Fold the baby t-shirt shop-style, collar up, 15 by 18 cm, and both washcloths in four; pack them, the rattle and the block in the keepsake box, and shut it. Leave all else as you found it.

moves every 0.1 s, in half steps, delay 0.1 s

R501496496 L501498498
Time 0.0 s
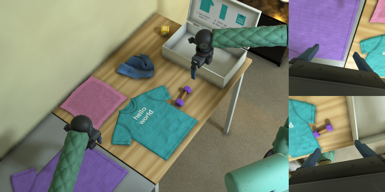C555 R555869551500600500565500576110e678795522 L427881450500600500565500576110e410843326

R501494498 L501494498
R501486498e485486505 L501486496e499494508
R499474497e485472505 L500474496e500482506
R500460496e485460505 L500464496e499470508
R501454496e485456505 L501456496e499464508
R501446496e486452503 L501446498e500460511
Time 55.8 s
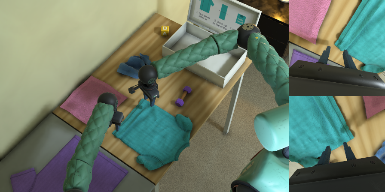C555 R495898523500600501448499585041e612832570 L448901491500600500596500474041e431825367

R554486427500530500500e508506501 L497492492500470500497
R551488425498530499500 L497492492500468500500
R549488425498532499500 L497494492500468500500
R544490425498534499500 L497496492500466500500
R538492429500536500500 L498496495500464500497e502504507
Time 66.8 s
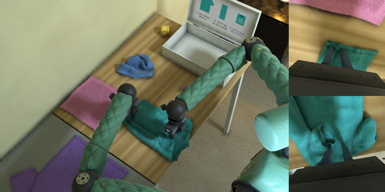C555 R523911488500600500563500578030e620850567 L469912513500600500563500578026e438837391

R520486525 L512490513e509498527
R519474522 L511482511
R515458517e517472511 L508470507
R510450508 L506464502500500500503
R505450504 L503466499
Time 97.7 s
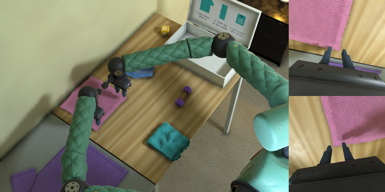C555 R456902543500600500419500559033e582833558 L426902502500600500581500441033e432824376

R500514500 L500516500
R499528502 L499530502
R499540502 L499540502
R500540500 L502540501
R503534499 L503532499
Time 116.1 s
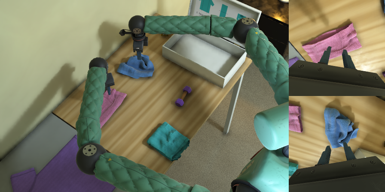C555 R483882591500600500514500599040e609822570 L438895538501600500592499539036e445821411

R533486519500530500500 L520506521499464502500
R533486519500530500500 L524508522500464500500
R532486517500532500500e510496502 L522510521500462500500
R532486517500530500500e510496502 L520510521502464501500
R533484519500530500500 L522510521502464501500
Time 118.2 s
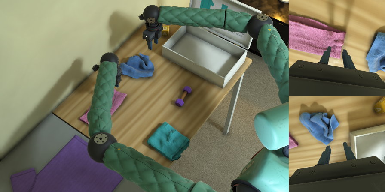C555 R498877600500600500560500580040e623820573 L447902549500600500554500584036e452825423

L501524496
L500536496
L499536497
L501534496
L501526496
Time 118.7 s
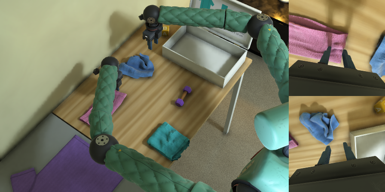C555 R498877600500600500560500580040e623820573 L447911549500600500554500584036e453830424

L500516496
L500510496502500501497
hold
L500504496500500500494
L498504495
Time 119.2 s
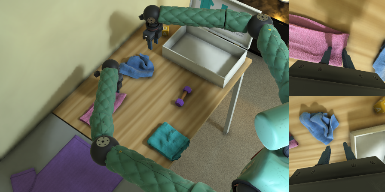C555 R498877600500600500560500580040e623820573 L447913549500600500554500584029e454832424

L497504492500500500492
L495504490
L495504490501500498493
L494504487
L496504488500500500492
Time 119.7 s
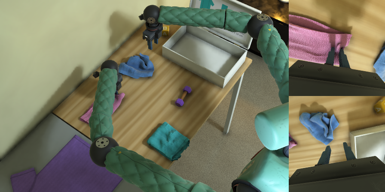C555 R498877600500600500560500580040e623820573 L446913548500600501554499584007e453832422

L495504485499500502492e509508514
L495504485e509508514
L494504487e510510513
hold
hold
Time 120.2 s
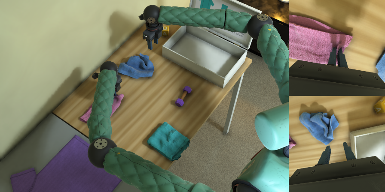C555 R498877600500600500560500580040e623820573 L445913546500600501554500584007e451831421

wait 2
L497496492
L495488490501500498500
L491474484503500497500
L487458478506500496500
L485450473506500496500
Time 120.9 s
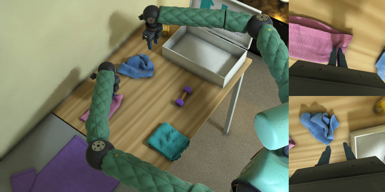C555 R498877600500600500560500580040e623820573 L443909544502600503554497584005e448829416

L484452470508500495500
L481454467511500494500e481496467
L478460463512500492500e480500462
L475464460513500490500e480504458
L475470458513500490500
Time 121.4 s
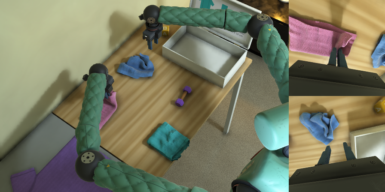C555 R498877600500600500560500580040e623820573 L437897534509599513553484583005e441826402

L472478457514500491500
L474490456515500489500
L472504455515500489500
L472514457515500489500
L474522458515500489500
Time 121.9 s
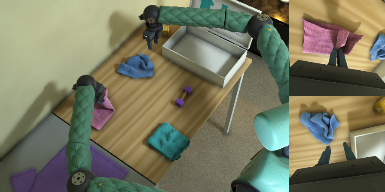C555 R498877600500600500560500580040e623821573 L431897524517595525551470580005e435831384

L472526455514500491500e496538455
L474528458514500491500e498536461
L477528461514500492500
L481530467511500494500
L484524475509500493500
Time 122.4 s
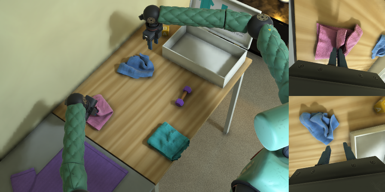C555 R498877600500600500560500580040e623820573 L424905514524590536548457576005e433839370

L490520481507500494500
L492512486
hold
hold
hold
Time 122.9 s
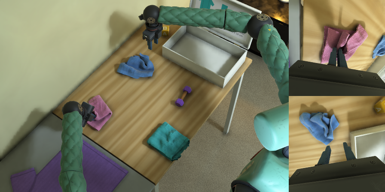C555 R498877600500600500560500580040e623820573 L422908512526588539547453575005e434842367

hold
L504492501499500502500
L506484507497500503500
L513474516493500506500
L517466522488500508500
L523462528486500509500
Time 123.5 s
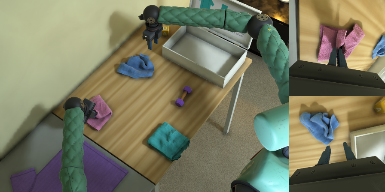C555 R498877600500600500560500580040e623820573 L424904515523591534549459577005e434838371

L526462534485500511500e510468575
L526466534485500511500e512468580
L527468536485500511500e516470581
L527472536483500511500
L527476536483500511500
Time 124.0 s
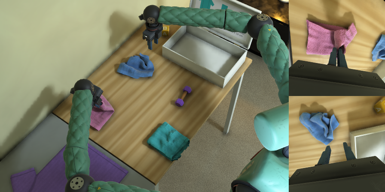C555 R498877601500600500560500580040e623821573 L431896525514597521552475582005e435828387

L530486539486500509500
L528498539487500510500
L528512539487500510500
L527518536488500508500e538502585
L526526534488500508500
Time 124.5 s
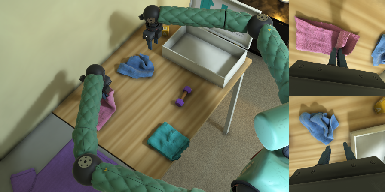C555 R498877601500600500560500580040e623821573 L438898536506599508554490584005e442825404

L524528533488500508500
L523532528492500505500
L521534528496500505500
L517532522497500503500
L515530517
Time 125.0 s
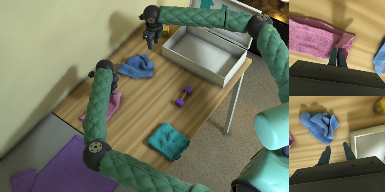C555 R498877600500600500560500580040e623820573 L444907544501600501554499584005e449828418

L509522510499500502500
L505514504
L504502501
L501498498
hold
hold
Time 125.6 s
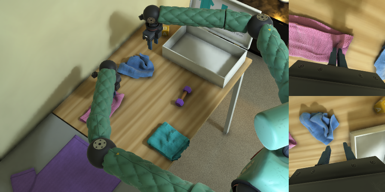C555 R498877600500600500560500580040e623820573 L445911546500600500554499584005e451830420

L501500498
L501504498
L501506498
L501504498500500500512
L504502501
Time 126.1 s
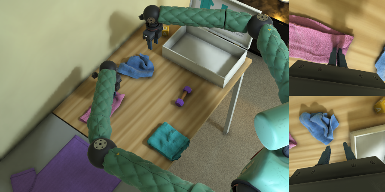C555 R498877600500600500560500580040e623820573 L445912546500600500554499584005e452831421

L507500505500500500522
L508498507
L508496507500500500510
L510498508e524506533
L508498507500500500507
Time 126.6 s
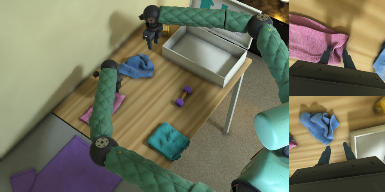C555 R498877600500600500560500580040e623820573 L447913549500600500554500584044e453831423

L508496507
L505496504
L502490501
L501482498502500501497
L500472496
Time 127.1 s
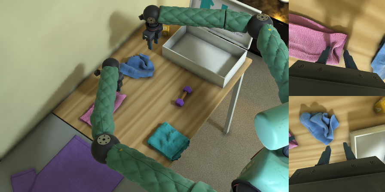C555 R498877601500600500560500580040e623820573 L448911550500600500554500584041e454830425

L498466495
L498468495
L501476496
hold
L501494496
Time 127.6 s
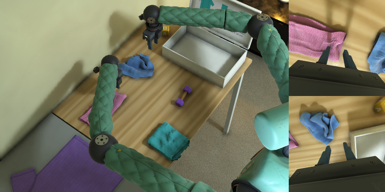C555 R498877600500600500560500580040e623820573 L448905550500600501554499584041e453827423

hold
hold
L498504495497500503500
L497512492494500504500
L498520493494500504500
L498524493495500502500
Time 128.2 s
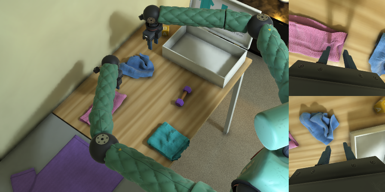C555 R498877600500600500560500580040e623820573 L447907549498600498554503584041e454828425

L498522495
L500518496499500502500
L501512496
L501508498e520512525
L501504498
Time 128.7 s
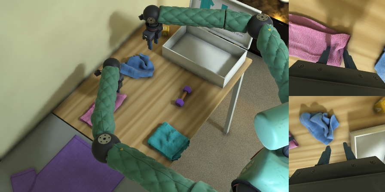C555 R498877600500600500560500580040e623820573 L447913549497600496554505584041e455830426

L501500498500500500494
L500502496
L498502493500500500490
L497500490499500502500
L495500490497500501491
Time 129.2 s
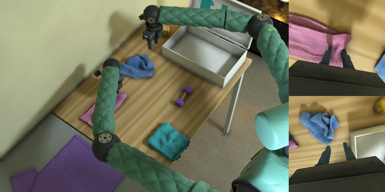C555 R498877600500600500560500580040e623820573 L447913548497600495554506584032e455830426

L495502490
L497502490497500501494
L495502490497500503500
L495502490497500503491
L495502490497500501491
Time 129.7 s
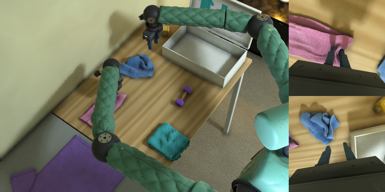C555 R498877600500600500560500580040e623820573 L446913547495600493554509584010e455829426

L496502488497500501495
L495502490499500502495
L498502493500500500500
hold
hold
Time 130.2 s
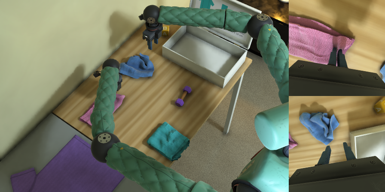C555 R498877600500600500560500580040e623820573 L445913546494599492553510584005e454829425

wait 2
L505498498505500498513
L506494502508500495525
L507494505507500494500
L508496507
L509496510503500497500
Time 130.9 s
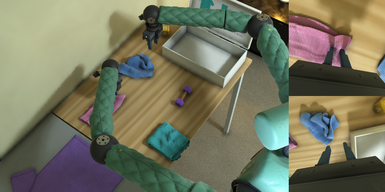C555 R498877600500600500560500580040e623820573 L446913547497600495554505584030e454830424

L510496513505500498500
L510496513506500496500
L514496514506500496500
L513496516
L517496517503500499500
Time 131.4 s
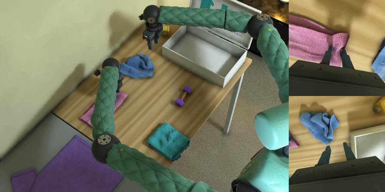C555 R498877600500600500560500580040e623820573 L448912551500600499554501584030e455831426

L517496517e530508538
L515496517
L511490517
L506482513
L498468506
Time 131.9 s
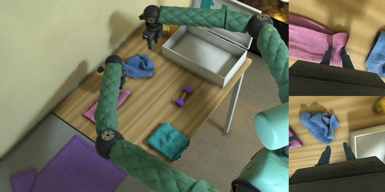C555 R498877601500600500560500580040e623820573 L452912556500600500554500584030e459830431

L491460495
L487462484
L482470474
L479480466
L478488463e492500488
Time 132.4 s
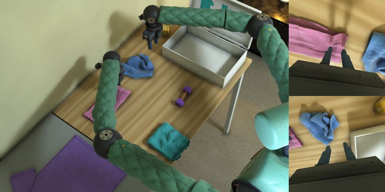C555 R498877600500600500560500580040e623820573 L449904553500600500554500584030e455827426

L482492469
L487494478
L496496488
hold
hold
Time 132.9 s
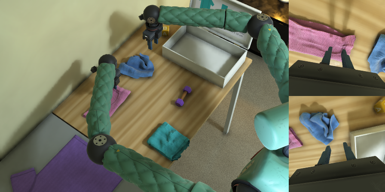C555 R498877601500600500560500580040e623820573 L445903548500600500554500584030e452826422

L500496496
L499498497500500500504
L505500504
L513506511500502500508
L521514517
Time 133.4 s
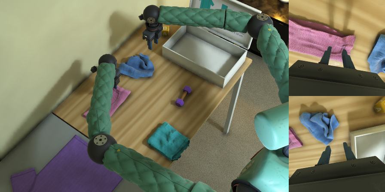C555 R498877600500600500560500580040e623820573 L447904550500600500554500584038e453826423

L522524519499502502500
L515528512499502502500
L507526505
L501522498
L501518496
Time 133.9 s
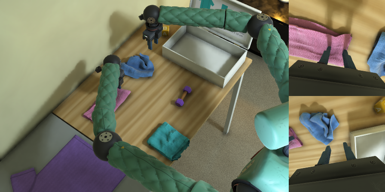C555 R498877600500600500560500580040e623820573 L449911553500600499555501583038e456830427

L500514496
L501510498
L501506498
L501504496500500500495
L500504496
